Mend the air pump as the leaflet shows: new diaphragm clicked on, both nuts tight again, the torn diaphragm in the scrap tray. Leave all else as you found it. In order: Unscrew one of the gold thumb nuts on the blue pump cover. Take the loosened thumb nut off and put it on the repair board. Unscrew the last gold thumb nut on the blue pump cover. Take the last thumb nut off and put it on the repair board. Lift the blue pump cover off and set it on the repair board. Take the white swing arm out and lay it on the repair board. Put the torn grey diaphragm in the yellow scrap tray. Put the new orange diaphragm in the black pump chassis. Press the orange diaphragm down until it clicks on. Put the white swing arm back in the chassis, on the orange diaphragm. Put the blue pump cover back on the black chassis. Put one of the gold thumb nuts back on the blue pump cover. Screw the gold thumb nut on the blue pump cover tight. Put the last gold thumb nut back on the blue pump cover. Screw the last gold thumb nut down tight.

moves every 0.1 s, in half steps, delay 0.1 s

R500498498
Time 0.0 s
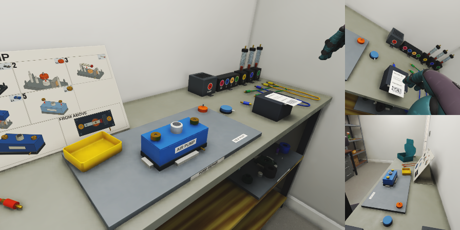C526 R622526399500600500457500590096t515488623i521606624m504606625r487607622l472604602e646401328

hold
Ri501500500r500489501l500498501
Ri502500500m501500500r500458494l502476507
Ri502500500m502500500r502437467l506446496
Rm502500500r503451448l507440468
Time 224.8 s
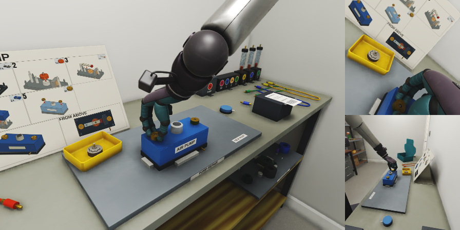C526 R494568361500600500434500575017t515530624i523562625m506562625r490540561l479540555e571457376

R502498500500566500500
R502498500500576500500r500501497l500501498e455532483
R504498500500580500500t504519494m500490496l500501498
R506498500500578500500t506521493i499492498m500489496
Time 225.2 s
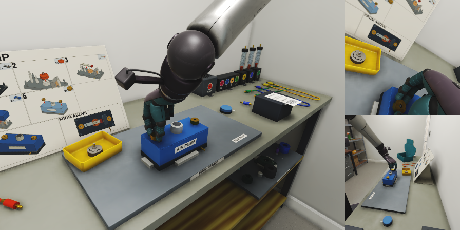C526 R493568361500600499469501595016t511531624i523561624m506563625r490541558l479541552e564462374

R506498500502556500500t508524491i499491497m499487494r499501499l500501499
R506498498502534498500t510525491m499486494l500501499
Rt511525491i498492497r500501499
R506498500t512525491r500501499
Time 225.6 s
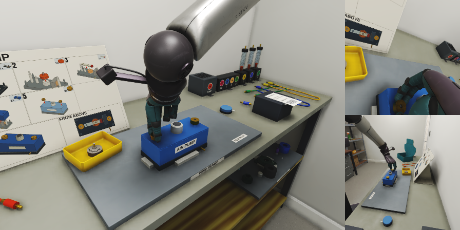C526 R493568361500600500493500600015t509532623i524560624m507563625r490542557l478542551e559465371

hold
R506498500500500500500t513525491
Rt510519494i498494498m499489495
R506496500500494500500t503507499i499498500m500496499e510506507
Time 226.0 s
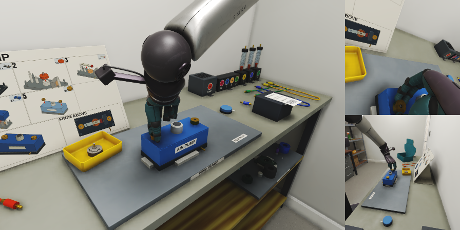C526 R493568361500600500493500600015t509531624i524560624m507563625r490542556l478542551e559465371

R506496500500490500500t500499500i500501500m500501500e512498507
R506496500500490500500t500497500i500503500m500503500e508498505
Rt500495500i500505500m500505500e508498505
Rt503490500i500511500m500509500r500500503l501498502
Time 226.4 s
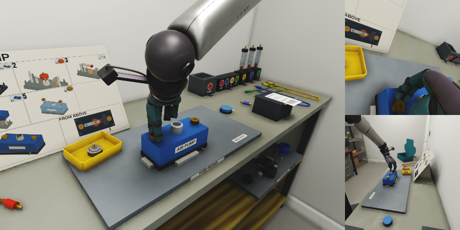C526 R494568361500600500489500599022t509528624i525564625m507566626r490542556l478542551e561465372

Rt505492500i499510500r500499504l500499503
Rt505496500i499506500m499504499r500498507l500498506
Rr500500504l500499504
Rr500500503l500500502
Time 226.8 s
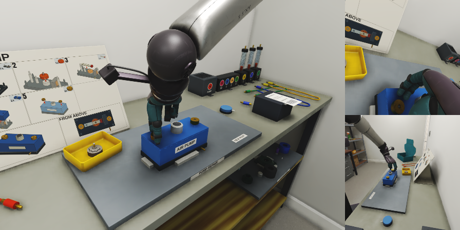C526 R494568361500600500488500599037t514521624i524573625m506573625r490541562l478539556e561465372

Rr500500502l501500502
R502490498r500500502
R502474498r500500502
R504450498500494500500t501489500i500512500m500511500r500499501l500500501
R508424497500484500500r500499501l500500501
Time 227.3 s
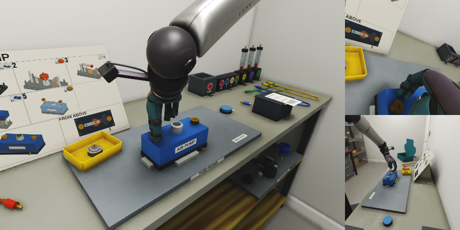C526 R494566361500600500488500599038t514520624i524573625m506574625r490541565l479539558e561464372

R519406491500474500500i500509500
R531394484500464500500m500503500
R542398477500458500500e575412512
R550408472500456500500e583418510
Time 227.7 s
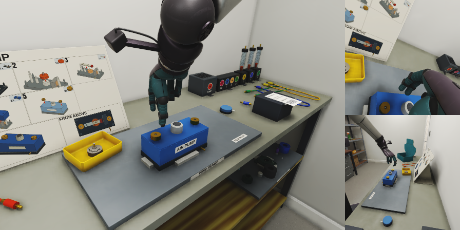C526 R497550359500600500471500596060t515510624i524584625m506584625r490540566l479539559e570449374

R550428472500456500500
R542450477500460500500
R529472484500470500500
R517486491500482500500
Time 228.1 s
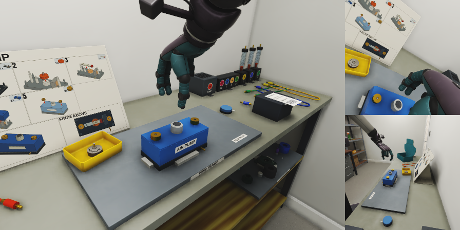C526 R504540355500600500450500587060t515510624i524584625m506584625r490540566l479539559e581440374

hold
hold
hold
hold
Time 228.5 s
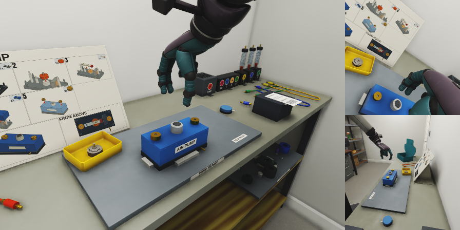C526 R505540355500600500447500585060t515510624i524584625m506584625r490540566l479539559e582439374

hold
R502498498
hold
hold
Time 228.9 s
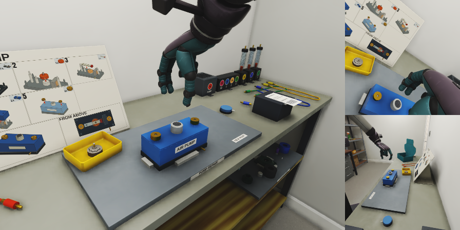C526 R505540355500600500447500585060t515510624i524584625m506584625r490540566l479539559e582439374

hold
hold
hold
hold
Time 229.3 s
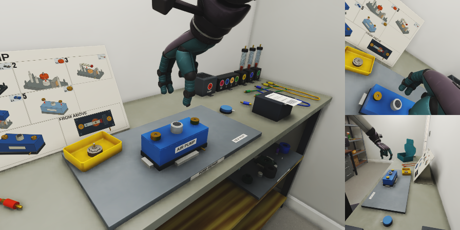C526 R505540355500600500447500585060t515510624i524584625m506584625r490540566l479539559e582439374

done
